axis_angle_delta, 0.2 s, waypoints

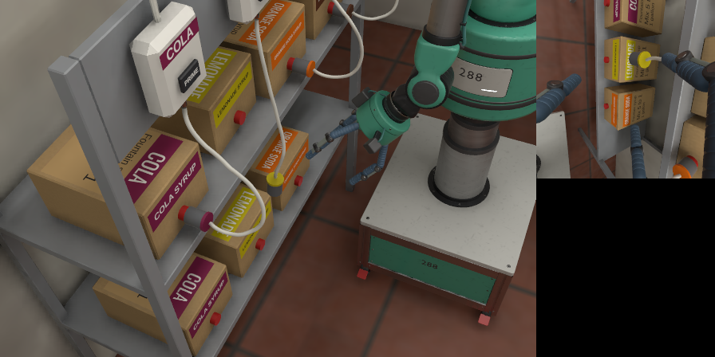R 533 -230 890, 22 -60 -77, 69 -46 56, 128. Camera 1403 135 1933, -55 -34 -76, -45 89 -7

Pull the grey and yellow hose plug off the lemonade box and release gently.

position: -0.1 0.4 0.3; rotation: 0.28 0.85 -0.44 0.3
